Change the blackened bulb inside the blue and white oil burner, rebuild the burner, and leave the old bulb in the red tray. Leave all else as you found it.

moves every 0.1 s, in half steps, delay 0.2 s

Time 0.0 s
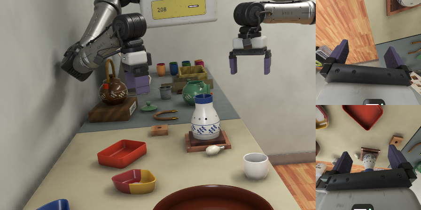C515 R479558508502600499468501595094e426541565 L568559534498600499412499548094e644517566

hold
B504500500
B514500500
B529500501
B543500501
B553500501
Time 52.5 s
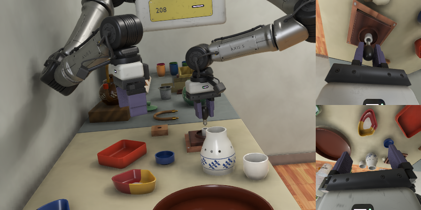C515 R478558455502600499467501594094e425541511 L527586516500600500400500491025e601518488

L498496499500562500500
L493492496496538503500
L480488495492520507500
L451488486486514511500
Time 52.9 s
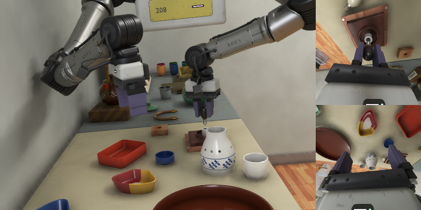C515 R478558455502600499467501594094e425541511 L527585516500600500411500545025e596509484

L417488478482516513500
L395490472483516516500
L389494471484516514500
L391498472485514512500
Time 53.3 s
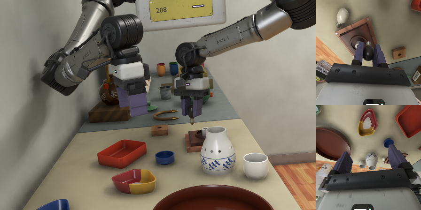C515 R478558455502600499467501594094e425541511 L514582513491599490417498556025e588508482

L388500473487514512500
L388504473487512512500
L389506471487512513500
L391510472485514512500
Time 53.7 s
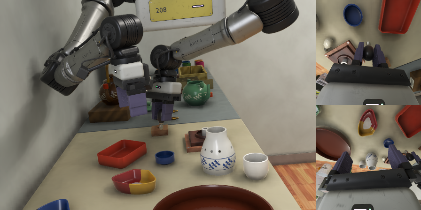C515 R478558455502600499467501594094e425541511 L494582508482597482423498564025e570508482

L395514474484516514500
L404522476483518516500
L425528480481518515500
L456530489486512511500e482540522
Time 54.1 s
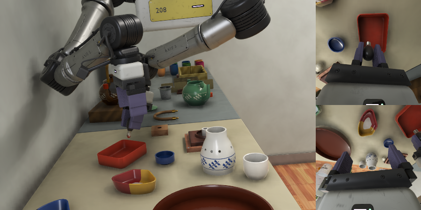C515 R478558455502600499467501594094e425541511 L470584502471592474430498572025e554511486

L485528495492506507500e509548518
L503522499e514536512
L504512500
hold
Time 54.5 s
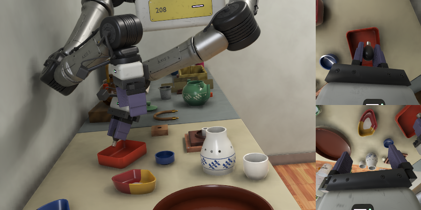C515 R478558455502600499467501594094e425541511 L459590499462587469437500578025e549518490

hold
hold
hold
hold
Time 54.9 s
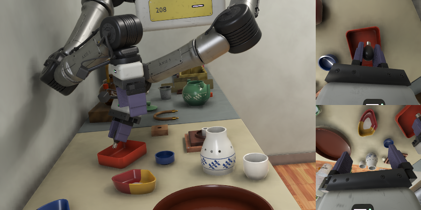C515 R478558455502600499467501594094e425541511 L460591499461587469437500578025e550520491

L498510499500500500509
L500522500
L499530502
L499530502
L500526500
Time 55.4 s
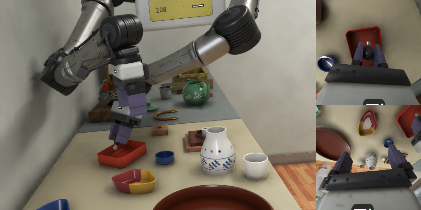C515 R478558455502600499467501594094e425541511 L460594499461587468437500578025e549521492

L502518501
L506516505
L512516511
L514516512
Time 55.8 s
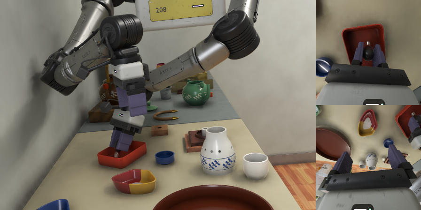C515 R478558455502600499467501594094e425541511 L460599499461587468437500578026e549524494

L514520512503500499509
L510518507
L506516505501500498510
L504512502501500498500
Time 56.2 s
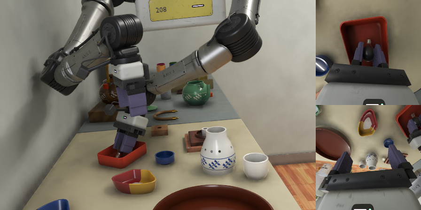C515 R478558455502600499467501594094e425541511 L462602501461586468437500578026e551526494

hold
hold
L500500500
hold
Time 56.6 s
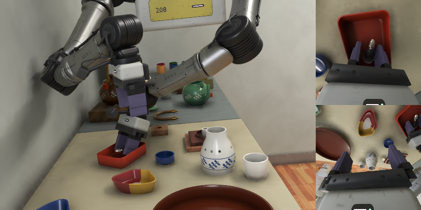C515 R478558455502600499467501594094e425541511 L463604502461587469437500578036e551528495

hold
hold
hold
L500482500
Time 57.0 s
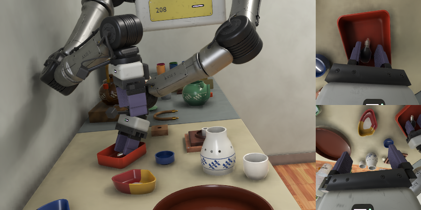C515 R478558455502600499467501594094e425541511 L463604502461587469437500578036e551528495

L500464500501500498496
L505452498504502493500
L513452497507502486500
L529464497511504479500
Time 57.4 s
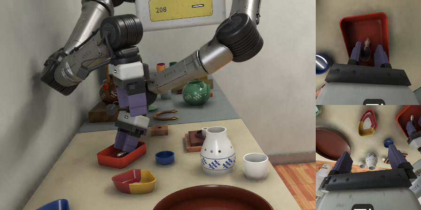C515 R478558455502600499467501594094e425541511 L463601502461587469437500578036e551525493

L549480496514506471500
L572488490515508470500
L589490489516508468500
L601494486516506468500
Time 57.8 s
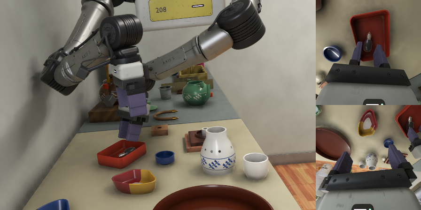C515 R478558455502600499467501594094e425541511 L469593501474594477440503580032e552516488

L606496484515506470500
L607498482514506471500
L609500483514506471500
L609504483515506470500
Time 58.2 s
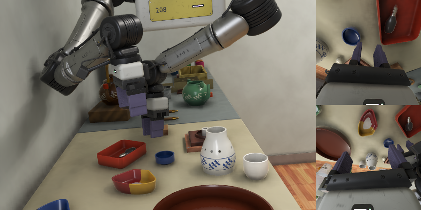C515 R478558455502600499467501594094e425541511 L486591499492599487445506583032e562508483

L606504484516506468500
L599506485516506468500
L587508488515506470500
L568510489515506470500
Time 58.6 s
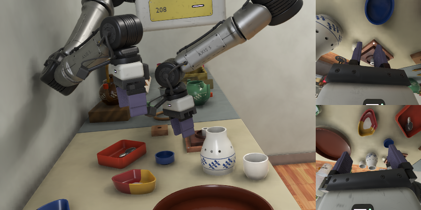C515 R478558455502600499467501594094e425541511 L509591495513599498450508586032e573503481

L550512494514506471500
L528510498511504479500
L511506501506502487500
L503502499504502493500
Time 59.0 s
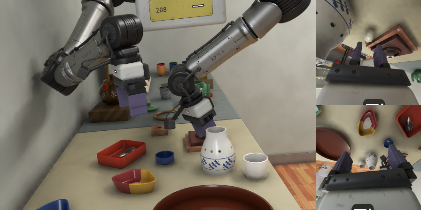C515 R478558455502600499467501594094e425541511 L527593493537592509457509590032e576503480

L501502498
hold
hold
hold
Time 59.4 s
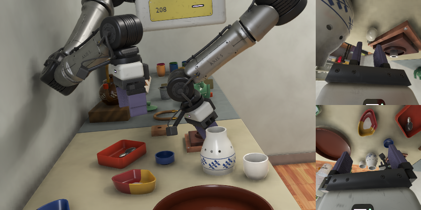C515 R478558455502600499467501594094e425541511 L529594492543589511459508591032e574504481

L499514502
L499530502
L499540502
L500540500
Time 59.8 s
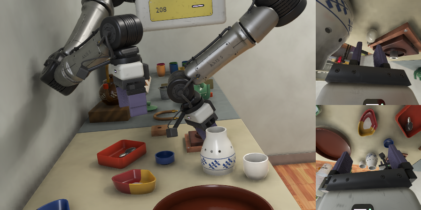C515 R478558455502600499467501594094e425541511 L529595492543590511459508591032e574504481

L500532500
L500522500e494510504
L500512500e493502501
hold
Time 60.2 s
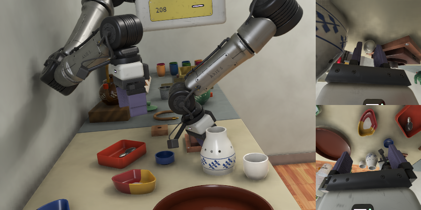C515 R478558455502600499467501594094e425541511 L529604493543589511459508591032e572510483

hold
L500500500500500500491
hold
hold
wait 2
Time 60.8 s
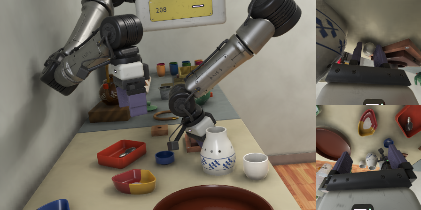C515 R478558455502600499467501594094e425541511 L529605493543590511459509591032e571511483

hold
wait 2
L500478500500500500496
L500460500499500502500
L499454497493498510500
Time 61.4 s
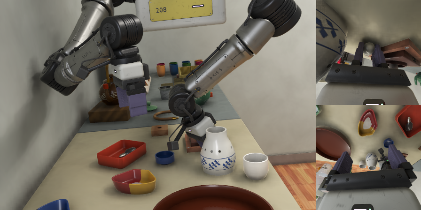C515 R478558455502600499467501594094e425541511 L529604493543590511459508591025e571511483

L497460501487496521500
L497466505484496528500
L497474510482496531500
L495478515481496533500
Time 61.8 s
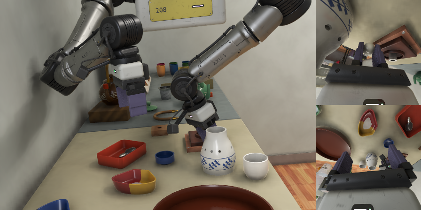C515 R478558455502600499467501594094e425541511 L528595493534594506456510589025e577504481

L495480518479494532500
L498480521479494532500
L499482524481496533500
L499482529481496533500
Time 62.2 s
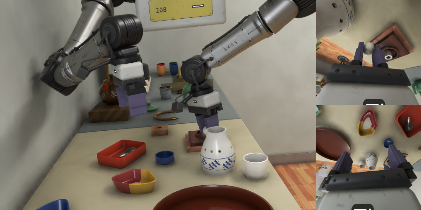C515 R478558455502600499467501594094e425541511 L528590496511599492450512586025e587500480

L498484530479496532500
L498484530478496534500
L500486531478494534500
L500488531481494533500
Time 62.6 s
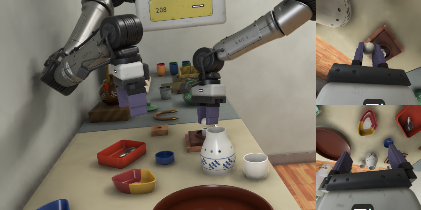C515 R478558455502600499467501594094e425541511 L527586502487597478445512583025e598503483

L500490531481496533500
L499490529479496532500
L500490527478496534500
L498494526478496534500e551560555
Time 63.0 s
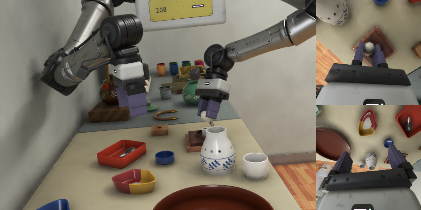C515 R478558455502600499467501594094e425541511 L527584509466587464439509579025e609512489

L499496524479496532500e557568569
L499498520479494532500e553564572
L501498516478494534500e542550564
L499500511478496534500
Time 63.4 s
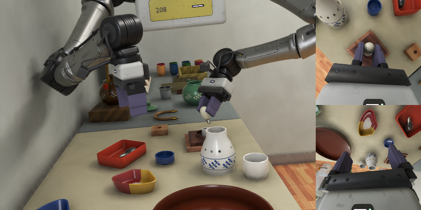C515 R478558455502600499467501594094e425541511 L527582514448570450435506576025e620525501

L499502506480496530500
L498504504487498522500
L499506502491500513500
L498504499495500506500
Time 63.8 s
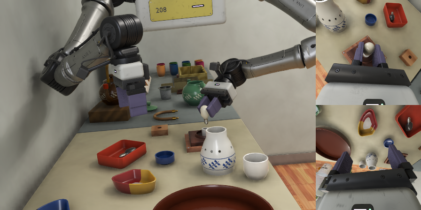C515 R478558455502600499467501594094e425541511 L527583516437549440431501573025e627534513

hold
hold
hold
L499512497
L496524496
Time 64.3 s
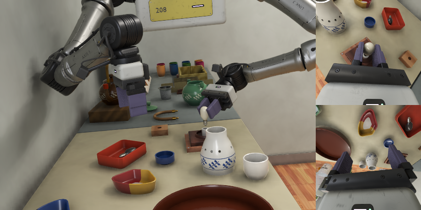C515 R478558455502600499467501594094e425541511 L527584517435544438431500573025e628536515

L497528496
L498522499
L500514500
hold
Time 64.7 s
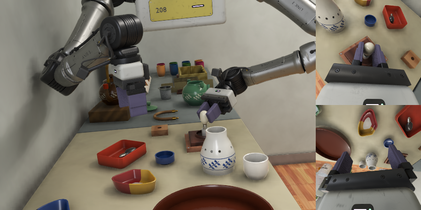C515 R478558455502600499467501594094e425541511 L526587516435544438431500573025e627537516

hold
L500506500502500501517
hold
hold
hold
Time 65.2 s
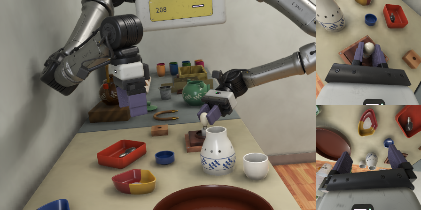C515 R478558455502600499467501594094e425541511 L527588516434543438431500573025e627538516

hold
hold
L500500500502500496500
L500502500506500492500
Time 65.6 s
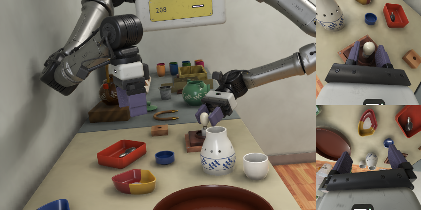C515 R478558455502600499467501594094e425541511 L526589516434544438431500573042e627538516

L498502499514500485500
L498502499522500480500
L498502499524500474500
L500504500526500471500
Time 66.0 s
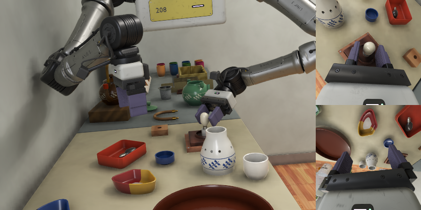C515 R478558455502600499467501594094e425541511 L526589516438553442431500573042e626537514

L500504500528500471500
L500502500528500471500
L500502500528500471500
L502502501528500471500
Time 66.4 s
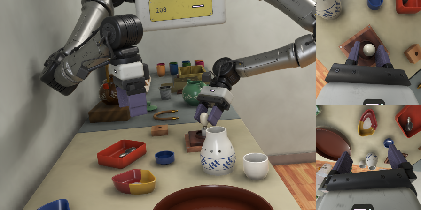C515 R478558455502600499467501594094e425541511 L526590516451574454431500573042e621532506

L502502501528500471500
L502502501526500471500
L502500501526500471500
L501500503528500471500
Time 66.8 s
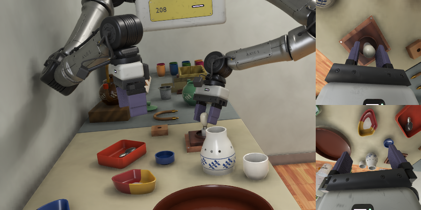C515 R478558455502600499467501594094e425541511 L527590516466589469431499573042e613526497

L501500503528500471500
L502500501528500471500
L502498501523500476500
L502498501515500483500
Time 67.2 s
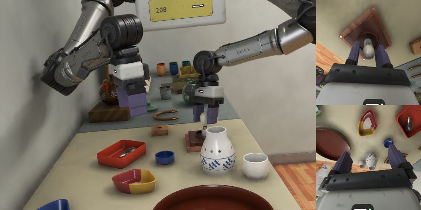C515 R478558455502600499467501594094e425541511 L527591516486598487431500573042e604520490

L501500503510488489500
L502500501504466496500
L499500502503438499500
L502500501500412500500
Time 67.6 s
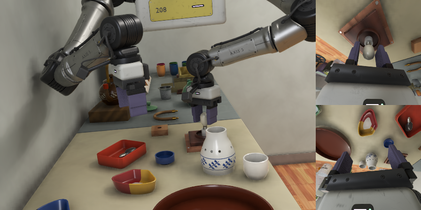C515 R478558455502600499467501594094e425541511 L527590516500600500427500568042e599517488

L502502501500396500500
L500502500500390500500
L500500500500390500500
L500500500498390499500
